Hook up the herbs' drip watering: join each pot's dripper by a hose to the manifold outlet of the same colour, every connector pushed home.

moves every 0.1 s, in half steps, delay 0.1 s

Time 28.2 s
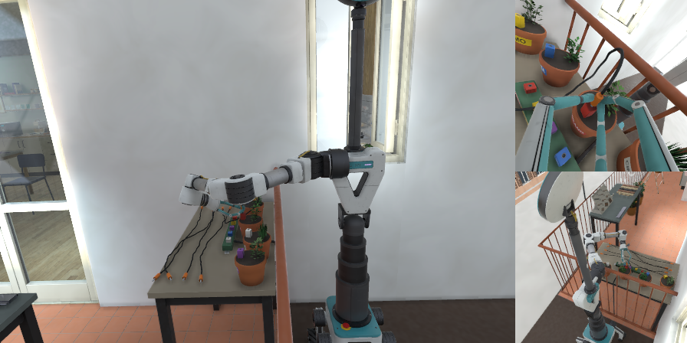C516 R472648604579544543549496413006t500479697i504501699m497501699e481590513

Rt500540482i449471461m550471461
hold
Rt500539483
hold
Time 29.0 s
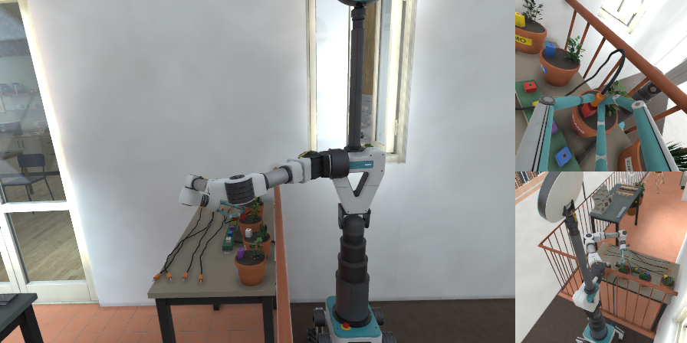C516 R472649605579544543549496413005t500480697i504502699m498502699e480590513

hold
R503508499
R503514499
R502520501
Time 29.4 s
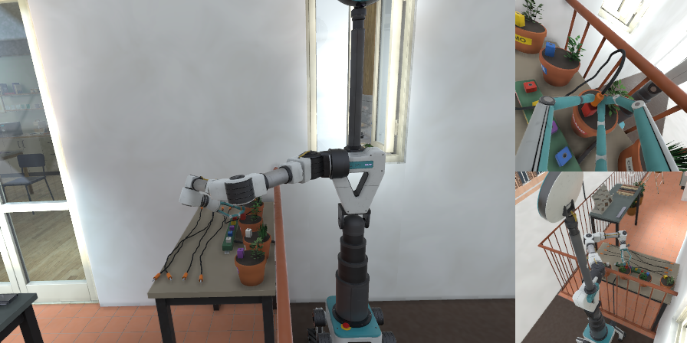C516 R472649605579544543549496413005t500480697i504502699m498502699e480590514

R502522501
R503522499i448471461m549471462
R503518499
R503504499
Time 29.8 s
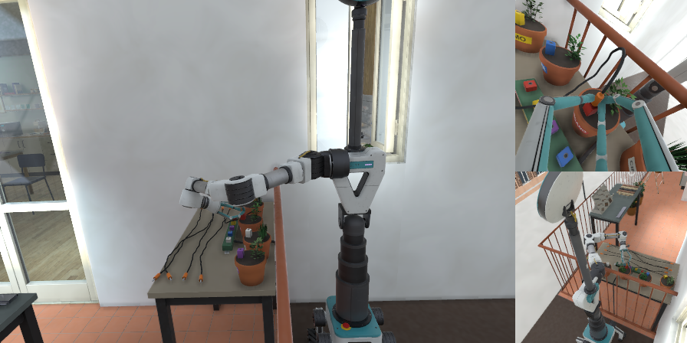C516 R472651605579543543549497413005t500480697i505502700m499502698e480591514

R503498499
R503496499
hold
hold
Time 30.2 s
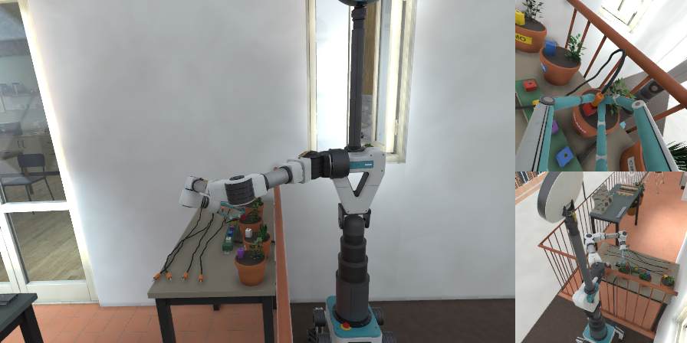C516 R472651605579544543549496413005t500480697i504502700m499502698e480591514

hold
Rt500483500i501502500m496502501
hold
R502500501500500500500t500483500i501502500
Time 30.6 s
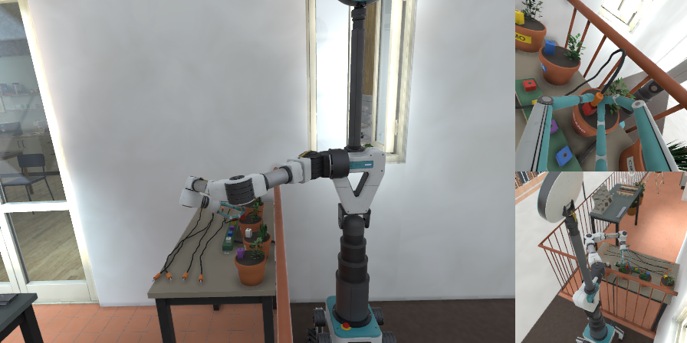C516 R473651604579544543549496413015t500469696i506502700m495502699e480591514

Rt500491501m499501500
Rt500500502
Rt500503502
Ri499499499
